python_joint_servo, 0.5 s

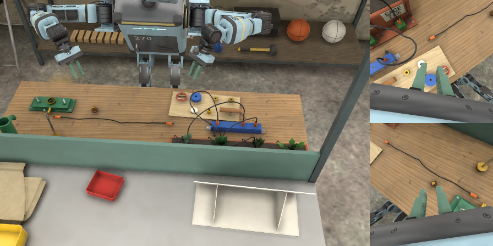R joints 149 76 -102 120 -74 66 -1, 486 -293 214, 40 41 -82, 71 -70 0, 21. L joints 150 68 -98 123 -75 73 12, 466 244 228, 34 -34 -88, -70 -71 0, 21. Torso joints 376. Base. Camera 1729 309 1398, -64 -5 -77, -8 100 -1
right.servo_j([2.606, 1.322, -1.781, 2.086, -1.299, 1.158, -0.017])
right.gripper.move(0.021)
left.servo_j([2.612, 1.180, -1.707, 2.140, -1.306, 1.267, 0.209])
left.gripper.move(0.021)
torso.move(0.376)
base.move(0.000, 0.000, 0.000)

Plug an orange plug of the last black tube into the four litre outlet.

right.servo_j([2.606, 1.318, -1.781, 2.086, -1.301, 1.158, -0.014])
left.servo_j([2.611, 1.182, -1.707, 2.138, -1.305, 1.267, 0.205])
base.move(0.001, -0.034, 0.000)
